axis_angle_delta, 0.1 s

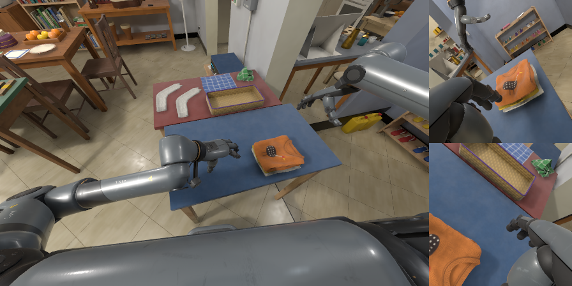R 480 -441 252, -36 -6 -93, 92 13 -36, 96, tips 17 -37 106, 32 129 107, 6 131 107, -20 131 104. L 366 -64 173, 8 -20 -98, -38 90 -22, 96, tips 17 13 122, 29 -106 123, 6 -107 124, -18 -107 121. Camera 122 -7 649, 57 -6 -82, -10 -99 0

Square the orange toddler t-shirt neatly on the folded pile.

right position: 2.6 0.3 0.3; rotation: -0.10 0.99 0.04 1.0; thumb: 0.0 0.0 0.0; index: 0.0 0.0 0.0; middle: 0.0 0.0 0.0; ring: 0.0 0.0 0.0
left position: 0.0 -0.1 0.0; thumb: 0.0 0.0 0.0; index: 0.0 -0.1 -0.1; middle: 0.0 0.0 0.0; ring: 0.0 0.0 0.0
